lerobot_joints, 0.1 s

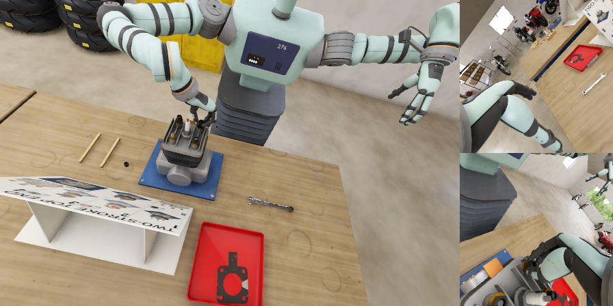R joints 76 69 -51 105 -89 92 103, 454 -168 228, 0 -4 -100, -19 98 -4, 6, tips 11 30 104, 20 48 105, 5 48 104. L joints 137 112 -90 127 -111 100 -167, 391 329 397, 0 0 -100, -100 0 0, 81, tips 13 10 103, 18 -89 104, 3 -90 105. Torso joints 212. Base. Camera 871 -115 665, -60 8 -79, -14 97 20
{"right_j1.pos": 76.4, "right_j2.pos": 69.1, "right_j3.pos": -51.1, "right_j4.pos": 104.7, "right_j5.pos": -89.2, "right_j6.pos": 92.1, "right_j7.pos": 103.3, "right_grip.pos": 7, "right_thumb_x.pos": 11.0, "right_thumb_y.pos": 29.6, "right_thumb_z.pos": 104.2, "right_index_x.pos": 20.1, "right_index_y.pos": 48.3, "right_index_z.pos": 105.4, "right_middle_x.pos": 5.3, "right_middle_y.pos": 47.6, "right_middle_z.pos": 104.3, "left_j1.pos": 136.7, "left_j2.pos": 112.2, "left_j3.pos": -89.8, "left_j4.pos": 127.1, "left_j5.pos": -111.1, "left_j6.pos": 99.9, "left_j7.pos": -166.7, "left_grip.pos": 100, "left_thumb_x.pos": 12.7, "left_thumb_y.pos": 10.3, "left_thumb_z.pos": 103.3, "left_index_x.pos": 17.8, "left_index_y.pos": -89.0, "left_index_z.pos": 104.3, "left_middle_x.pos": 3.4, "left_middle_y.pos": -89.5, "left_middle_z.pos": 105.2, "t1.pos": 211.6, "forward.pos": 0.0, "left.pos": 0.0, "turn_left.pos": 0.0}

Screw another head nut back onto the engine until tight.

{"right_j1.pos": 70.5, "right_j2.pos": 74.7, "right_j3.pos": -45.9, "right_j4.pos": 114.9, "right_j5.pos": -95.2, "right_j6.pos": 77.1, "right_j7.pos": 137.4, "right_grip.pos": 0, "right_thumb_x.pos": 15.5, "right_thumb_y.pos": 41.1, "right_thumb_z.pos": 100.8, "right_index_x.pos": 18.7, "right_index_y.pos": 40.6, "right_index_z.pos": 103.1, "right_middle_x.pos": 5.1, "right_middle_y.pos": 44.1, "right_middle_z.pos": 102.9, "left_j1.pos": 136.6, "left_j2.pos": 112.2, "left_j3.pos": -89.8, "left_j4.pos": 127.0, "left_j5.pos": -111.2, "left_j6.pos": 99.9, "left_j7.pos": -166.7, "left_grip.pos": 100, "left_thumb_x.pos": 12.7, "left_thumb_y.pos": 10.3, "left_thumb_z.pos": 103.3, "left_index_x.pos": 17.8, "left_index_y.pos": -89.0, "left_index_z.pos": 104.3, "left_middle_x.pos": 3.4, "left_middle_y.pos": -89.5, "left_middle_z.pos": 105.2, "t1.pos": 211.7, "forward.pos": 0.0, "left.pos": 0.0, "turn_left.pos": 0.0}
